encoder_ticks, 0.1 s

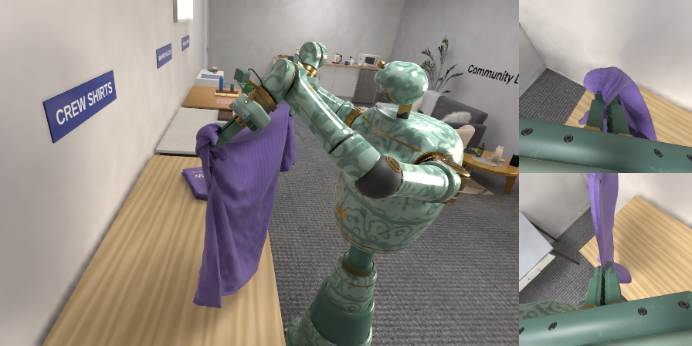R joints 116 39 -68 115 134 -98 66, 379 -66 1521, 41 47 -79, 75 -67 -1, 3. L joints 104 25 -66 76 91 -116 89, 627 193 1522, 73 14 -67, 17 -99 -2, 7. Torso joints 555. Base. Camera 680 826 1781, -22 -86 -46, -98 19 9
3367,2497,1269,3351,3569,928,2794,3,3226,2331,1296,2911,3088,724,3064,7,555,0,0,2048

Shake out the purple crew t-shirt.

3367,2500,1270,3353,3570,928,2793,0,3226,2330,1295,2910,3086,724,3064,5,555,0,0,2048
